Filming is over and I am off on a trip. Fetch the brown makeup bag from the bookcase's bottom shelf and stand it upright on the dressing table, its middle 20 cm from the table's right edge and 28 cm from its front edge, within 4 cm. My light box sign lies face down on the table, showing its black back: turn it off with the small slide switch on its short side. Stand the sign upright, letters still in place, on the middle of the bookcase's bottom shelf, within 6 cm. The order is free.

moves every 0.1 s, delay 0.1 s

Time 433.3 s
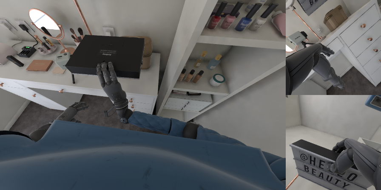C561 R463577321469482593498402480040t518522623i527580625m506579624r485579621e555604261 L404653299513592536469538413096t517513622i529398625m506393625r482393621e376568204

R501482499i499478495r499497500e498477500 L500482499e499484501
R501486500i499478495r499497500e498479501 L500487499e499488501
Ri499478495r499497500e498488501 L501493499e500493501
R501496499501500500500i499478495r499497499e499496502 Le499498501
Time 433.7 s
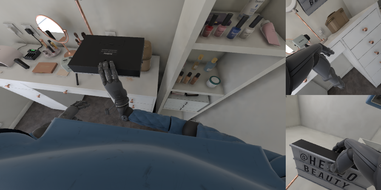C561 R463579324469482593498402480040t518522623i527580625m506579624r485579622e555604263 L404655301513592536469538413096t517513622i529398625m506393625r482393621e376570207

Rt503536487i499478495r499497499e500499502
Ri499478495r499497500 L501497499
Ri499478495r499497500
Ri499478495r499497500
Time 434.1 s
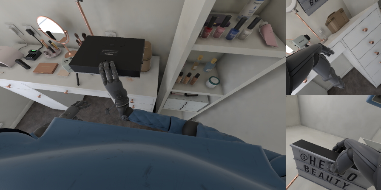C561 R463579324469483593498402481040t518522623i527580625m506579624r485578621e555604263 L404655301513592536469538413096t517513622i529398625m506393625r482393621e376570207

Ri499478495r499497500
Ri499478495r499497500
Ri499478495r499497500
Ri499478495r499497499
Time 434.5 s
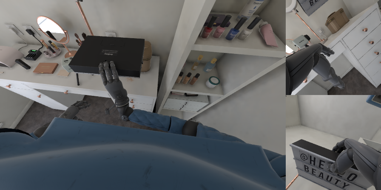C561 R463579324469483593498402481040t518522623i527580625m506579624r485578622e555604263 L404655301513592536469538413096t517513622i529398625m506393625r482393621e376570207

Ri499478496r499497499
Ri499478496r499497499
Ri499478495r499498500
Ri499478495r498498500
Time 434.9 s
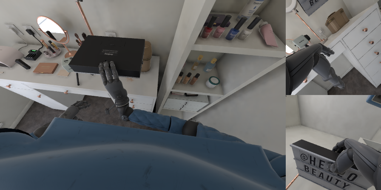C561 R463579324469483593498402481040t518522623i527580625m506579624r485578621e555604263 L404655301513592536469538413096t517513622i529398625m506393625r482393621e376570207

Ri499478495r498498500
Ri499478495r498497500
Ri499478495r498497500
Ri499478495r498497500
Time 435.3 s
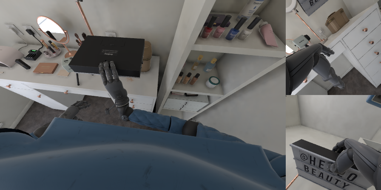C561 R463579324469483593498402481040t518522623i527580625m506579624r485578621e555604263 L404655301513592536469538413096t517513622i529398625m506393625r482393621e376570207

Ri499478495r498497500
Ri499478495r498497500
Ri499478495r498497500
Ri499478495r498497500
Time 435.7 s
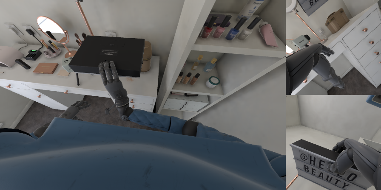C561 R463579324469483593498402481040t518522623i527580625m506579624r485578621e555604263 L404655301513592536469538413096t517513622i529398625m506393625r482393621e376570207

Ri499478495r498497499
Ri499478496r498497499
Ri499478496r498497499
Ri499478495r498498500
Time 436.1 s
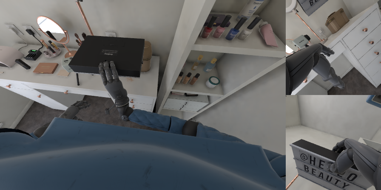C561 R463579324469483593498402481040t518522623i527580625m506579624r485578621e555604263 L404655301513592536469538413096t517513622i529398625m506393625r482393621e376570207

Ri499478495r498498500
Ri499478495r498498500
Ri499478495r498498500
R504499498502499500500i499478495r498498500
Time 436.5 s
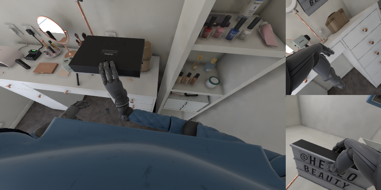C561 R463579324469483593498402481040t518522623i527580625m506579624r485579621e555604263 L404655301513592536469538413096t517513622i529398625m506393625r482393621e376570207

R512505495502496500500i499478495m500487496r498497500
R521511491501491500500i499478496r498497500e529501504
R530516488500487500500i499478496r498497500e541499504
R535518487500486500500i499478495r498497500e547496504
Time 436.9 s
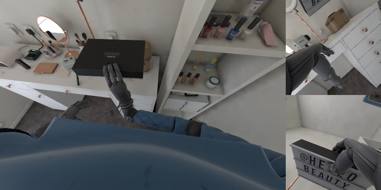C561 R469583321460484590499402482040t518522623i527580625m506579624r485578621e567605263 L405655301513592536469538413096t517513622i529398625m506393625r482393621e376570207

R535517486499485500500i499478495r498497500e547493503
R534515484498485500500i499478495r498497500e545490502
R535513483498485499500i500478495r498497500e544487501
R536511482498485499500i500478495r498497499e544485500
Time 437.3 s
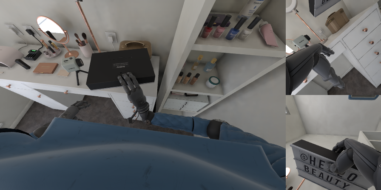C561 R484592314440489579502401488040t518522623i527580625m506579624r485578622e588601263 L404655301513592536469538413096t517513622i529398625m506393625r482393621e376570207

R536509480497486499500i500478496r498497499e543482498
R536507477496487499500i500478496r498497499e541480496
R536505474495488498500i500478495r498498500e541478493
R536505472494489497500i500478495r498498500e540478489
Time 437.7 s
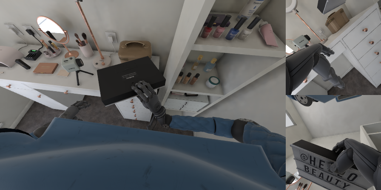C561 R499597304424498565500400497040t518522623i527580625m506579624r485578621e607593260 L404655301513592536469538413096t517513622i529398625m506393625r482393621e376570207

R535504470493491496500t502535487i500478495r498498500e538478484
R534505469493495496500i500478495r498498500e535479480
R532507468492498496500i500478495r498498500e530481476
R530510467492501496500t502536487i500478496r498497500e525484472
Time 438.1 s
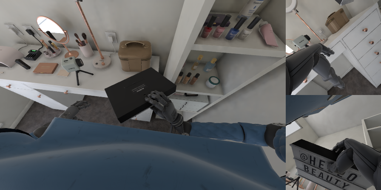C561 R513601291418513556492401511040t518522623i527580625m506579624r485579621e623583251 L404655301513592536469538413096t517513622i529398625m506393625r482393621e376570207

R528515468492505496500i500478496r498497500e520489471
R527519470492508496500i500478496r498497500e515493471
R525523474492510496500i500478496r498497500e510497473
R523525477492511497500i500478496r498497500e505500477
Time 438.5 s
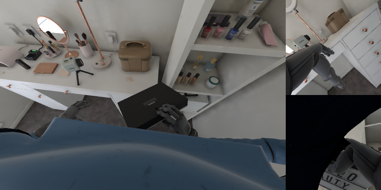C561 R526610278425528559486405528040t517522623i527580625m506579624r485578621e630579238 L404655301513592536469538413096t517513622i529398625m506393625r482393621e376570207

R522528481492512497500i500478496r498497500e501503481
R521529485492512498500i500478496r498497499e499506484
R521531488493512498500i500478496r498497499e497508486
R522532491493512498500t503536487i500478495r498497499e495509488
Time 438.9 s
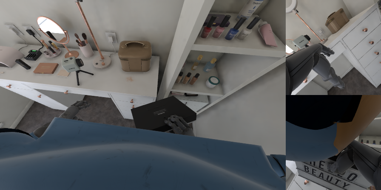C561 R536624271438541567488411544040t517522623i527580625m506579624r485578621e630581230 L404655301513592536469538413096t517513622i529398625m506393625r482393621e376570208

R522534494492512499500i500478495r498498500e494509490
R523535496492512499500t503537486i500478495r497498500e493510492
R524535499492512499500i500479495r497498500e494509494
R524534502491511500500i500479496r497498500e494507496
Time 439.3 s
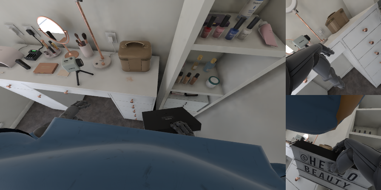C561 R547640269452552570495418558040t517522623i526579625m506579624r485579621e627585227 L404655301513592536469538413096t517513622i529398625m506393625r482393621e376570208

R525534506491510500500t504536487i500479496r497498500e495506498
R526534508491509500500i500479496r497498500
R526533511490508500500t504537486i500479495r497497500
R527531513490507501500i500479496r497497500
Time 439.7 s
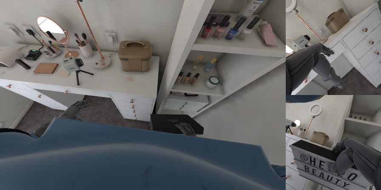C561 R558657272461563567505429570040t517522623i526579625m506579624r485579621e625587226 L404655301513592536469538413096t517513622i529398625m506393625r482393621e375570208

R528529515490506501500i500479496r497497500
R529527518490505501500i500479496r497497500
R529526521489504501500i500479496r497497500
R530524523489503501500i500479496r497497500e503494514
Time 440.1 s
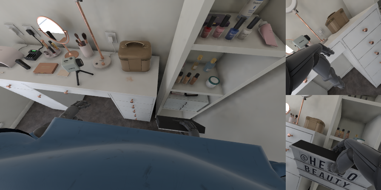C561 R571671280465574558513442581040t517522623i526579625m506579624r485579621e625587229 L404655301513592536469538413096t517513622i529398625m506393625r482393621e375570208

R531522524489501501500i500479496r497497500
R531520526489500502500t505537486i500479496r497497500
R531518528488499502500i500479496r497497500
R529515528488499501500i500479496r497497500
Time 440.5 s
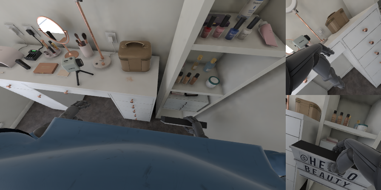C561 R584683291463582544515459590040t517522623i526579625m506579624r485579621e626585236 L404655301513592536469538413096t517513622i529398625m506393625r482393621e375570207

R525511524490498501500i500479496r497497500
R518506517493498501500i500479496r497497499
R510501509i500479496r497497499
Ri500479496r497497500
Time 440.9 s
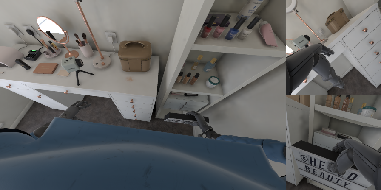C561 R593688300461587531513472595040t517522623i526579625m506579624r485579621e626584241 L404655301513592536469538413096t517513622i529398625m506393625r482393621e375570207

Ri500479496r497498500
Ri500479496r497498500
R500497499500500500500t506537486i500479496r497497500
R500497499499500500500i500479496r497497500
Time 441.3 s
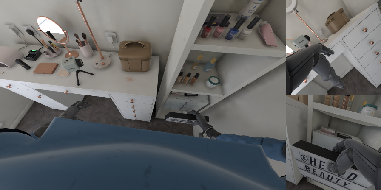C561 R593688300461587531513472595040t517522623i526579625m506579624r485579621e626584241 L404655301513592536469538413096t517513622i529398625m506393625r482393621e375570207

Ri500479496r497497500
Ri500479496r497498500
Ri500479496r497498500
Ri500479496r497498500
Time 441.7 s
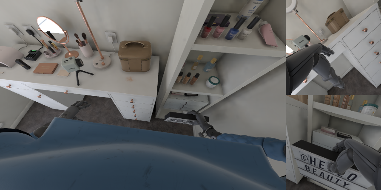C561 R593688300461587530513473595040t517522623i526579625m506579624r485579621e626583241 L404655301513592536469538413096t517513622i529398625m506393625r482393621e375570207

Ri500479496m500487496r497498500
Ri500479496r497498500
R500499499500500500500i500479496r497497500 L500501499
R500502499i500479496r497497500e502504497 L500504499e500504501
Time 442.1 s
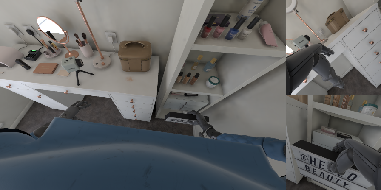C561 R593688300461587530513473595040t517522623i526579625m506579624r485579621e626583241 L404655301513592536469538413096t517513622i529398625m506393625r482393621e375571207

R500506499i500479496r497497500e503510493 L500508499e500508501
R500510499i500479496r497498500e503514492 L500511499e500511501
R500512499i500479496r496497500e503516493 L500514499e501514501
R500516499i500479496r496497500e503519494 L499517499e501517501
